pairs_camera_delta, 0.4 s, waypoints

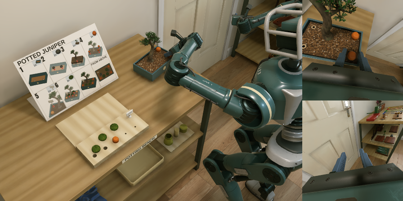R 509 -483 1801, 16 -50 85, 99 8 -13, 42. L 94 -251 1666, -54 15 83, 64 -57 52, 36. Base. Camera 1957, 0 -67 -74

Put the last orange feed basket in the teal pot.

L: position x=+2 y=-8 z=-15 rotation rx=+0.0 ry=+0.0 rz=-0.1 grip=+8 | base forward=+0 left=+0 turn_left=+0.0
